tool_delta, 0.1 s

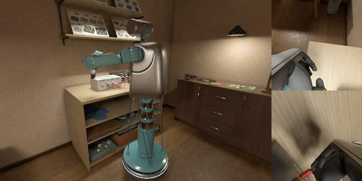R -94 398 1870, -82 52 22, 31 75 -59, 0, tips 21 44 80, 17 52 126, 7 43 75. L -401 249 1300, -20 68 70, 20 -67 71, 13, tips 17 -27 106, 18 -67 108, 7 -44 74. Base. Camera 1276, 0 29 96, 100 -1 0

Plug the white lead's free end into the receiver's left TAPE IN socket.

R499497506500500500500t500500501i500500500m500500500 L501500501500500500501t499499500i500500500m500500500 B500500500
